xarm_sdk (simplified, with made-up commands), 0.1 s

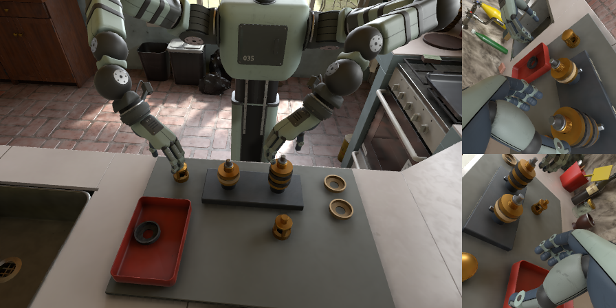R 532 -211 144, 0 0 -100, 43 90 0, 60, tips 13 3 105, 18 76 106, 3 76 105, -11 76 102. L 501 60 164, 0 0 -100, -43 90 0, 65, tips 13 -1 104, 18 -78 105, 3 -78 106, -11 -78 102. Base. Camera 994 -29 610, -73 -5 -69, -8 100 1
right.set_servo_cartesian([532.1, -211.3, 143.8, -180.0, 0.2, 154.7])
right.set_gripper_position(635)
right.move_thumb(12.5, 2.8, 104.6)
right.move_index(17.6, 75.6, 105.6)
right.move_middle(3.3, 75.7, 105.5)
right.move_ring(-10.5, 76.0, 102.3)
left.set_servo_cartesian([500.5, 59.9, 163.6, -179.8, -0.1, -154.6])
left.set_gripper_position(684)
left.move_thumb(12.6, -0.7, 104.4)
left.move_index(18.0, -78.0, 105.3)
left.move_middle(3.4, -78.3, 105.7)
left.move_ring(-10.6, -78.3, 102.4)
base.move(0.0, 0.0, 0.0)

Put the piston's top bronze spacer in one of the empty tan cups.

right.set_servo_cartesian([532.3, -211.2, 143.8, -180.0, 0.2, 154.6])
right.move_thumb(12.6, 3.3, 104.6)
right.move_index(17.7, 75.2, 105.6)
right.move_middle(3.3, 75.9, 105.5)
right.move_ring(-10.5, 75.7, 102.2)
left.set_servo_cartesian([500.0, 60.8, 161.4, -179.7, -0.1, -154.6])
left.set_gripper_position(680)
left.move_thumb(12.6, -0.6, 104.4)
left.move_index(18.1, -77.8, 105.3)
left.move_middle(3.4, -78.8, 105.7)
left.move_ring(-10.6, -78.4, 102.3)
base.move(0.0, 0.1, 0.0)
